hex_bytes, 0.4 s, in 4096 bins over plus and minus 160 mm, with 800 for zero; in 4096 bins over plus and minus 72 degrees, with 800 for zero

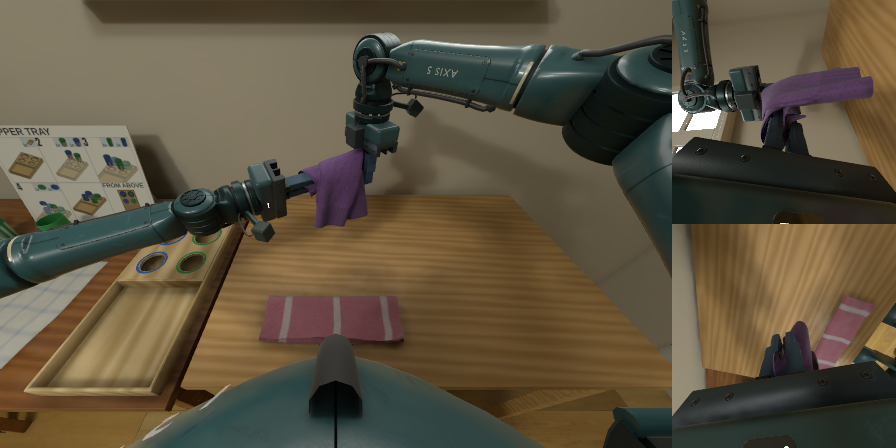R 65 259 430, 0 100 0, 48 0 -88, 7. L -35 234 378, 88 0 48, -16 95 28, 6. Base. Head 0 43. Camera 595, 0 68 73, 100 0 0

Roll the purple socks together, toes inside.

7607F8801800800800F54800800800800800800EF2800800800800800
